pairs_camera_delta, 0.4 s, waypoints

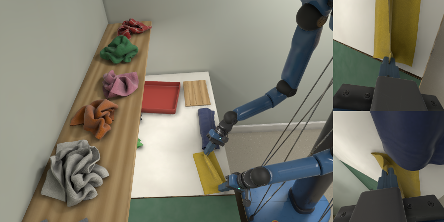R 216 220 1297, -51 82 25, 83 41 37, 2. L 260 362 1138, -53 44 72, 84 40 37, 2. Base. Camera 1855, -8 -73 -68

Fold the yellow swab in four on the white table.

R: position x=+6 y=+4 z=+5 rotation rx=+0.2 ry=+0.1 rz=+0.1 grip=-2 | L: position x=+9 y=+5 z=+5 rotation rx=+0.0 ry=+0.1 rz=+0.0 grip=-2 | base forward=+0 left=+0 turn_left=+0.0
